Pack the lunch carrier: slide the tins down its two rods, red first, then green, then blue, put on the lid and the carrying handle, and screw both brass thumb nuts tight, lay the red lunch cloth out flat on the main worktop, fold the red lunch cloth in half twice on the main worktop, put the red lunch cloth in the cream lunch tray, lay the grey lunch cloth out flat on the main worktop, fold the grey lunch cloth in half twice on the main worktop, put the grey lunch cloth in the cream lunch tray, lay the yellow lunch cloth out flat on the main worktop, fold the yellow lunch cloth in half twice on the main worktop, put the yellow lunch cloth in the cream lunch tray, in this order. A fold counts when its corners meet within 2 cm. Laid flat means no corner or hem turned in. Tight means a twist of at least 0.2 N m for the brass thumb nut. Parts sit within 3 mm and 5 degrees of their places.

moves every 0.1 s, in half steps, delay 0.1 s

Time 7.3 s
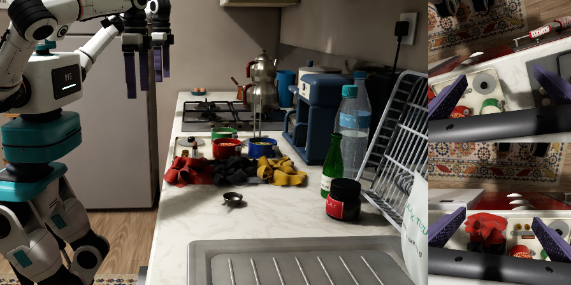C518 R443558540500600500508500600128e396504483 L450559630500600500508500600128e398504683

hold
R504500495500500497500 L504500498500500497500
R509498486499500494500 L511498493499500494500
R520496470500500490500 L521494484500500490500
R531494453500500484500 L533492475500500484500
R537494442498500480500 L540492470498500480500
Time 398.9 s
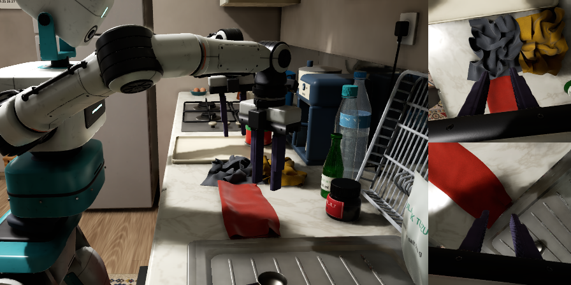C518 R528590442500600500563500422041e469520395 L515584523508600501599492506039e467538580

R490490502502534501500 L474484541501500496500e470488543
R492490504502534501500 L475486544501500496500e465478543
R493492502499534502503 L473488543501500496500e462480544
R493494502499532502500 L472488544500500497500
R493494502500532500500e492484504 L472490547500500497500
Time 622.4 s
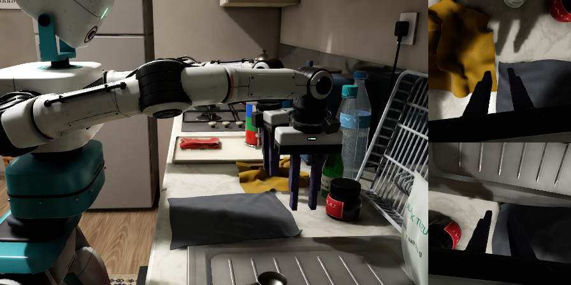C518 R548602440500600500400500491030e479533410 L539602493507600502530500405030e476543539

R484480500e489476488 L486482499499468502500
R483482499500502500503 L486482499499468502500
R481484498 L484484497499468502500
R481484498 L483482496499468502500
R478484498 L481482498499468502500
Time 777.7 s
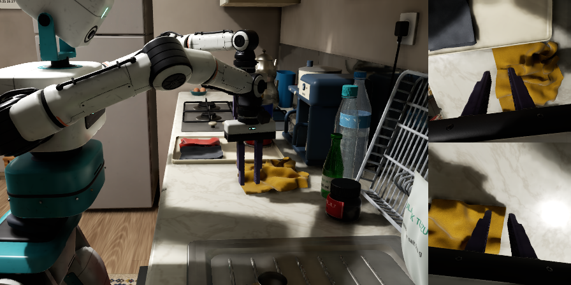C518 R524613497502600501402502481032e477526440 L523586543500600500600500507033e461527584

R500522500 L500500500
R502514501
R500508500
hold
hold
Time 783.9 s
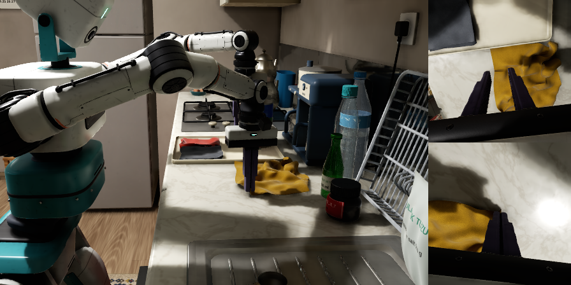C518 R524615492500600500401500484002e478527436 L523586543500600500600500507033e461527584

R499500489500504500500
R499500489
R499500489500504500500
R499500489
R499500489500502500500
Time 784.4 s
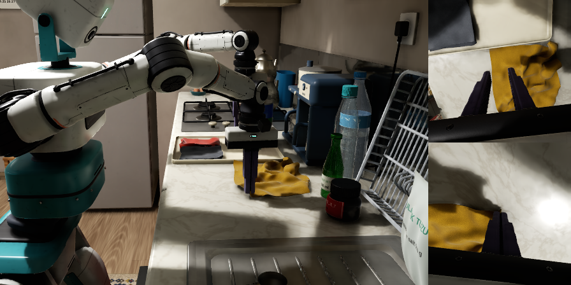C518 R524615489500600500401500487002e478526433 L523586543500600500600500507033e461527584

R499500489499504502500
R499498489
R500500490500504500500
R500500490
R500500490500502500500
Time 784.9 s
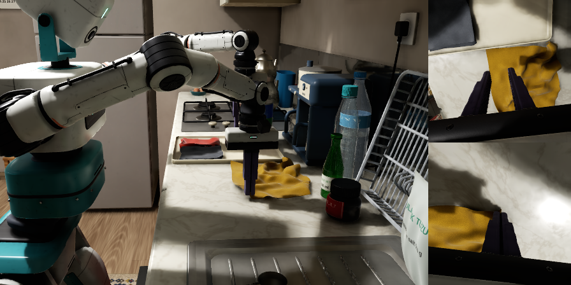C518 R524615486500600500401500490002e478525431 L523586543500600500600500507033e461527584

R499500492
hold
hold
hold
R497500497 L497504497
R495500493 L493508497
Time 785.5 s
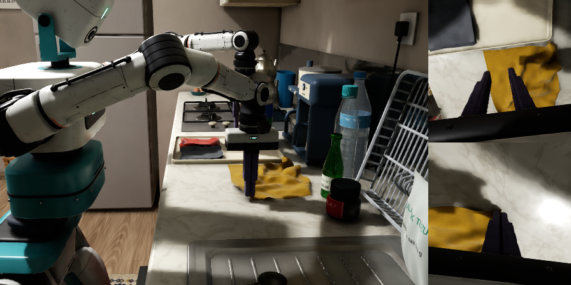C518 R523615484500600500400500490002e478524429 L523586543500600500600500507033e461527584

R493498489500502500500 L488512493
R492500488 L485514490
R490500487 L485516490
R489500486 L485516490500500500497
R490500484500502500500 L485516490500500500497
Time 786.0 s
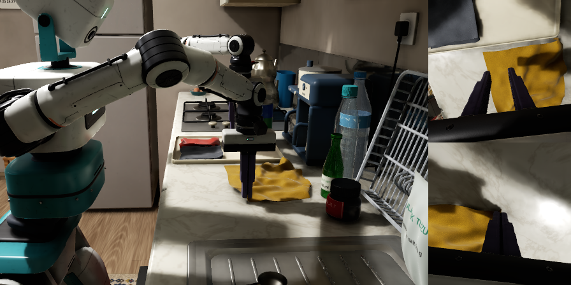C518 R521615481500600500400500491002e477522426 L519590541500600500600500507033e460528586

R491500485 L484516492
R490500487 L484516492
R489498486 L485516490
R489498486 L483516489
R491500485500502500500 L483516489
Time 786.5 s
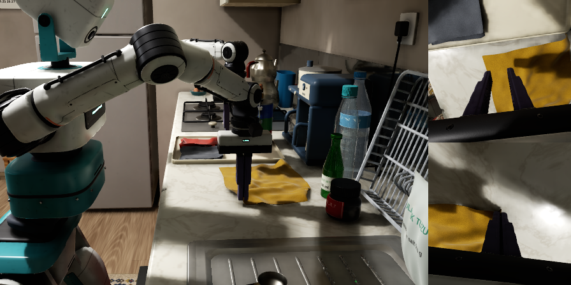C518 R518615477500600500400500492002e476520422 L515594538500600500600500507030e459529588

R490500487 L485516490
R489500486 L485516490
R490500484 L485516490
R491498485500502500500 L484516492
R490500487 L484516492e497498503
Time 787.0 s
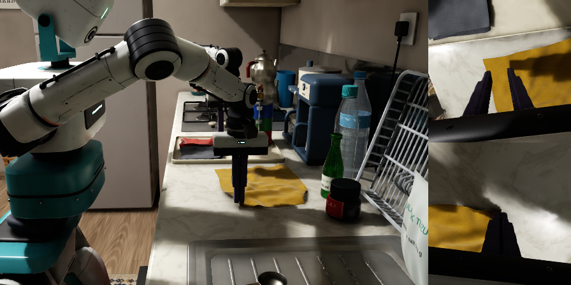C518 R516615473500600500400500493002e474518418 L511599535500600500600500506030e459531590

R490500487 L485516490
R492500488 L489512491499502502500
R495500491 L492508494
L495504496
hold
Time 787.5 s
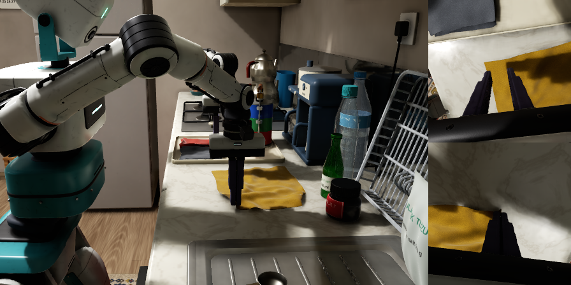C518 R514615470500600500400500494002e473516414 L507602533500600500600500506030e458531590

hold
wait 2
L494504501501498498500
L487510500501496498500
L483518499500494500500
L478524498498492499500
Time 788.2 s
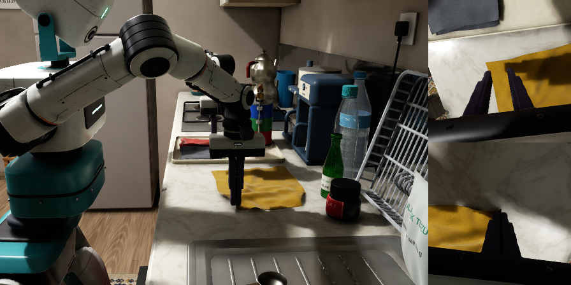C518 R514614470500600500400500494002e473516414 L505604533501600500600499508030e458531591

L480526499500492497500
L483526499501492498500
L488526498501492498500
L493528499500492497500
L496528499500494500500
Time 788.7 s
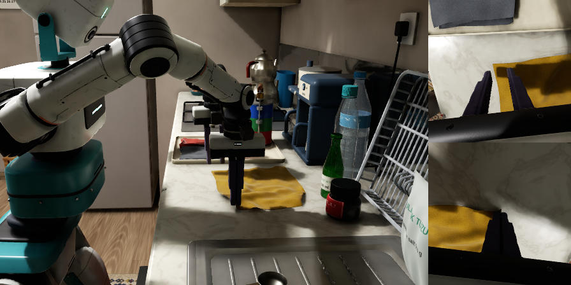C518 R514615470500600500400500494002e473516414 L501611533503600501599497515030e457534593

L500528500e504508498
L500524500e501502498
L500518500
hold
L500502500
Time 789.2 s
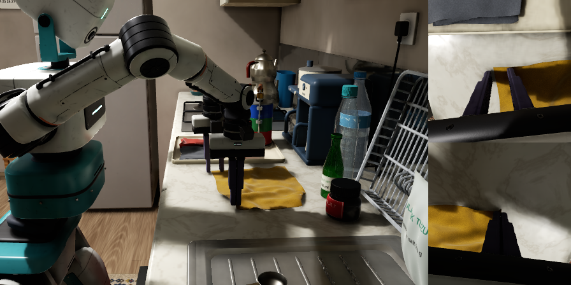C518 R514614470500600500400500494002e473517414 L501617533502600501598498517030e457536593

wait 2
L500502500
L500506500
L500508500
L500508500
L500508500
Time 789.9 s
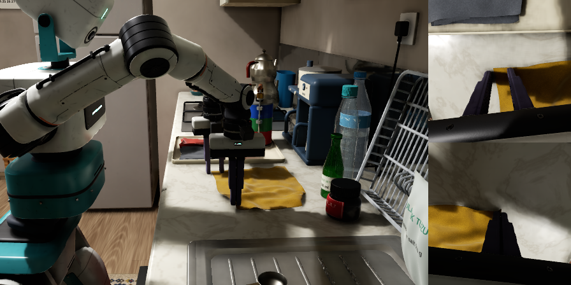C518 R514614470500600500400500494002e473517414 L501618533502600501598498517030e458536593

L500510500
R500500500 L500510500500500500494
L500508500
hold
hold
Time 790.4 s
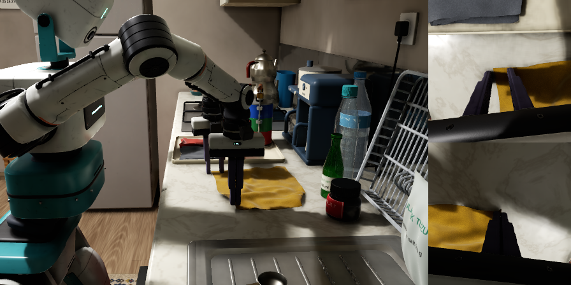C518 R513614470500600500400500494002e473517414 L501618533503600501598497517030e458536593

hold
L497508500
L497508500499500502493
hold
hold
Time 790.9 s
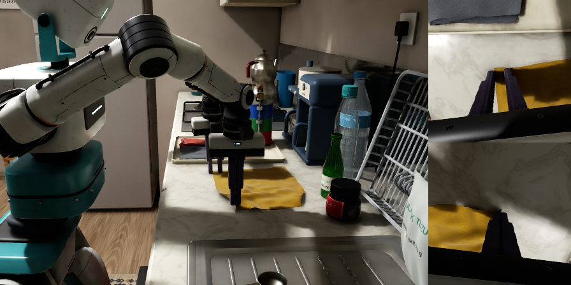C518 R513614470500600500400500494002e473517414 L501618533504600501598496518019e457536593

hold
L497508500500500503493
hold
L500510503
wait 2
L499510502500500500496
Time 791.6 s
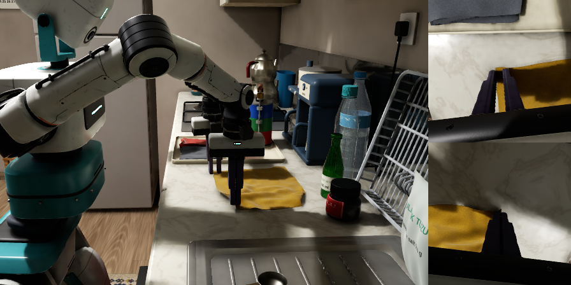C518 R513614470500600500400500494002e473517414 L501618533503600500598497517014e457536593

L499510502500500500509
L502500501
hold
hold
L500502500
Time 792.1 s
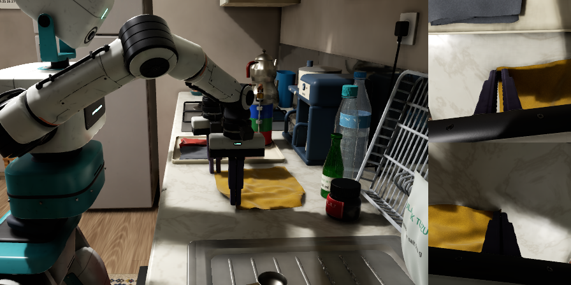C518 R514614470500600500400500494002e473517414 L501618533503600500598497517010e457536594

hold
L500502500500500500496
hold
hold
hold
L500500500500500500495
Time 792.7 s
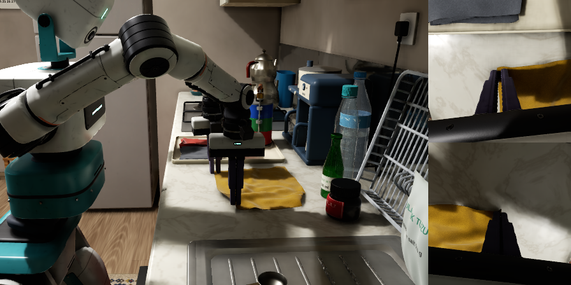C518 R514614470500600500400500494002e473516414 L501618533503600500598497517008e457536593

hold
L500502500
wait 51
L500498500
L500494500500500503500
L500492500499502504500
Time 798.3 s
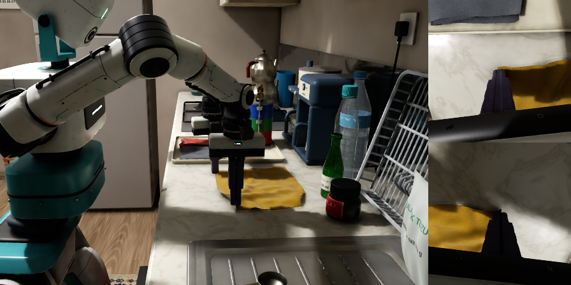C518 R514614470500600500400500494002e473517414 L501618533503600500598497517000e457536594

L500490500499502504512
L502492501
L506494499499500502527
L508496499
L510498500500500500534
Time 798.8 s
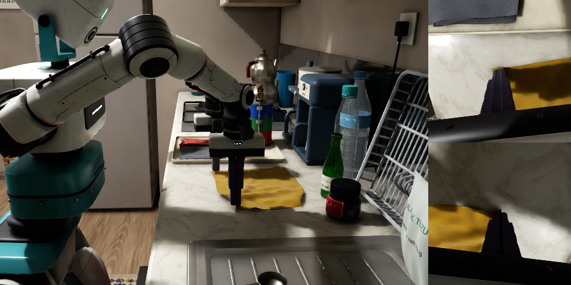C518 R514614470500600500400500494002e473517414 L502616533500600499599500517002e458536593

L510500500
L508500499
hold
hold
hold
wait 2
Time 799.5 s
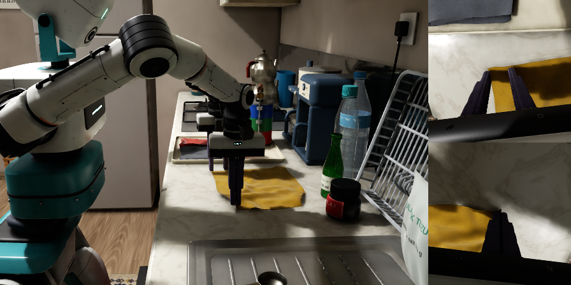C518 R514614470500600500400500494002e473517414 L504616533500600500599500517034e459536592

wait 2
L496500499
L491500498500498500500
L488500496501496498500
L488502496501494498500
L491504498
L496506499500496500500
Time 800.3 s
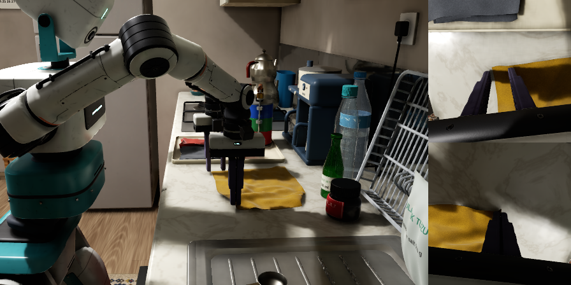C518 R514614470500600500400500494002e473517414 L501616532501600500598499519034e458536593

L498508499
L500508500
hold
hold
L500500500
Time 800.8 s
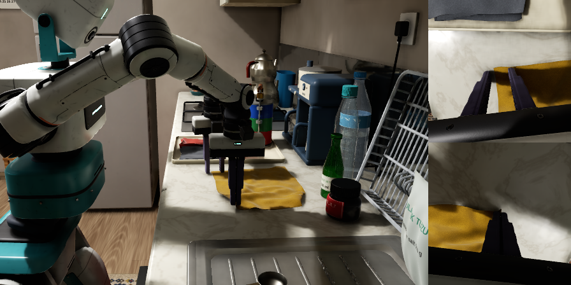C518 R514614470500600500400500494002e473517414 L501617532501600500598499521034e458537593

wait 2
L500504500
L500508500
L500510500
L500510500
L500512500
hold
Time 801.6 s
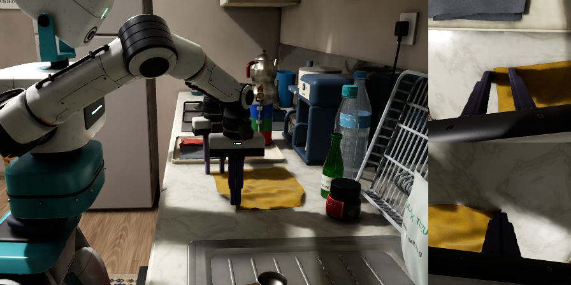C518 R513614470500600500400500494002e473516414 L501618532501600500598499521034e458537593

hold
L500510500500500503493
hold
hold
hold
L496510502500502503495
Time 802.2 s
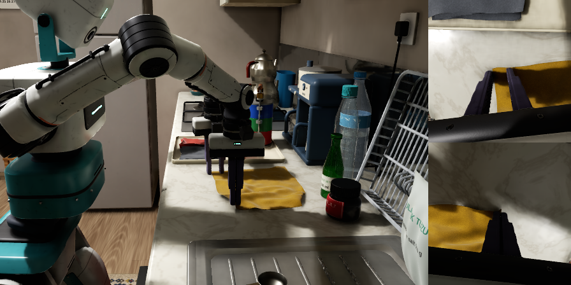C518 R513614470500600500400500494002e473517414 L501618532502600501598498521027e458537592

hold
L496510502500500503494
hold
L496512502499500502495
hold
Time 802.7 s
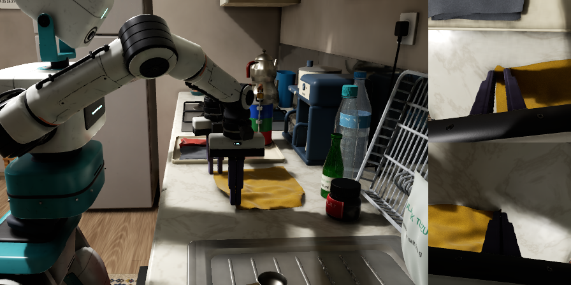C518 R513614470500600500400500494002e473517414 L501618532502600501598498521018e458537592

L494512501500500503493
L494510501502500504493
hold
hold
hold
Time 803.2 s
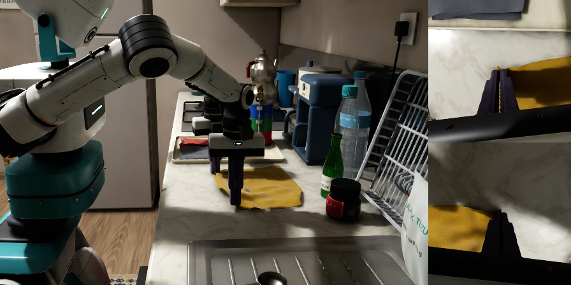C518 R513614470500600500400500494002e473517414 L501618532501600500598499521004e458537592

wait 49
R500502503 L497506503
R499504504500498500500 L497504503
R497504507 L499498502
R494504511500496500500 L499492502500502503505
R494504513 L499490502
R496504512499496502500 L500492500499502502515
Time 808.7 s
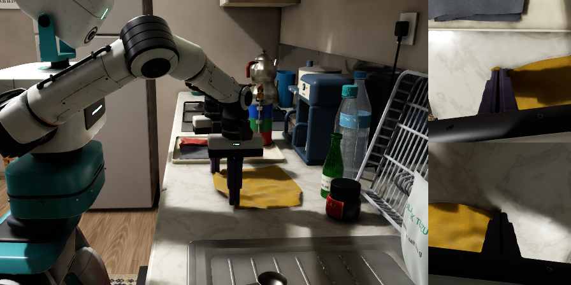C518 R513615472500600500400500491002e473517415 L501617532500600500598500520003e458537592

R494504511 L502496501499502502500
R494504511500498500500 L503498503500504500526
R493504512501496498500 L504498501500504500500
R493502512 L506498499500504500523
R494502508500498500500 L504498501
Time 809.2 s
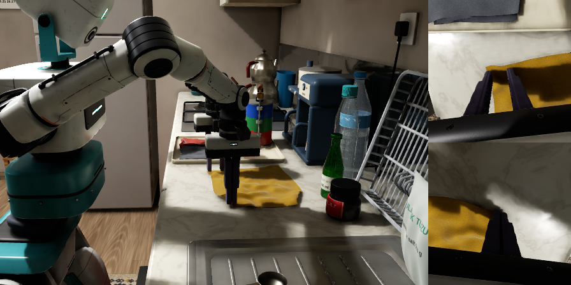C518 R511616475500600500401500488002e474517417 L502616532499600500598501517034e458537593

R495502506 L504500501
hold
hold
L500500500
hold
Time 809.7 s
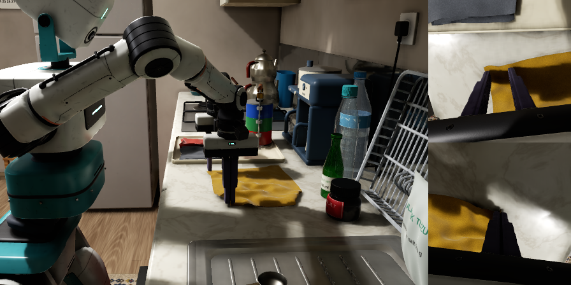C518 R510616476500600500401500487002e474517418 L502616532499600500599501517034e459537592

hold
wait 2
L494500501
L489500501501498498500
L486498501500494497500
L484498500500492497500
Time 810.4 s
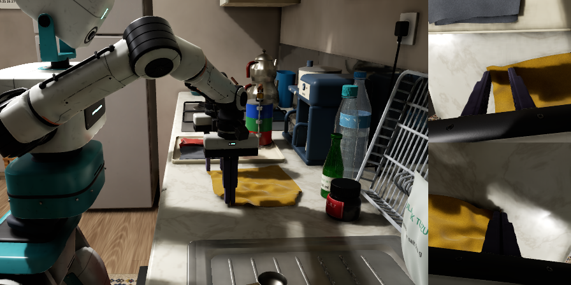C518 R510616476500600500401500487002e474517418 L501616533500600500598500518034e458537593

L486500501501490498500
L489502501501492498500
L494504501500494500500
L497506500
L500510500500498500500
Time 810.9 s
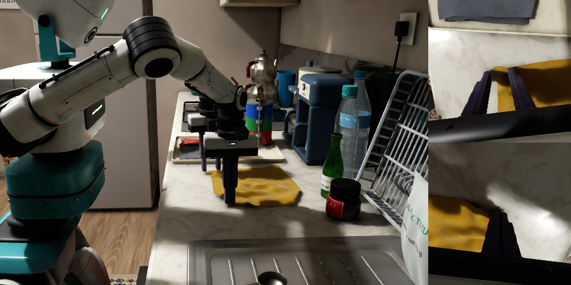C518 R510616476500600500401500488002e474517418 L498616533502600500597498525034e456536595

L500510500
hold
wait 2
L500502500
L500506500
L500510500
